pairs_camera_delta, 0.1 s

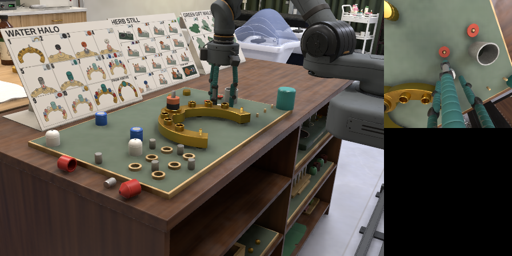R 89 -78 1339, -4 94 34, 44 -29 85, 62. Base. Camera 426, 4 -94 -35

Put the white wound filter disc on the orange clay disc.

position x=+0 y=+0 z=+0 grip=-29 | base forward=+0 left=+0 turn_left=+0.0
